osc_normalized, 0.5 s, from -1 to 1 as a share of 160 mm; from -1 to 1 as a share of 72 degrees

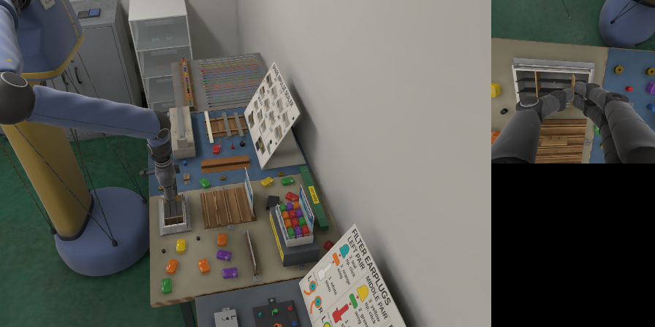R 572 -492 71, -2 8 -100, -18 98 8, 0, tips 0 -10 176, 15 9 177, -15 9 177. Base. Camera 889 -1562 1188, -2 74 -67, 100 0 -3

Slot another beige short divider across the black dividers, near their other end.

[-0.009, -0.014, -0.053, 0.006, -0.004, 0.008, 1.00, 0.000, 0.000, 0.000, 0.000, 0.000, 0.000, 0.000, 0.000, 0.000, 0.000, 0.000, 0.000]
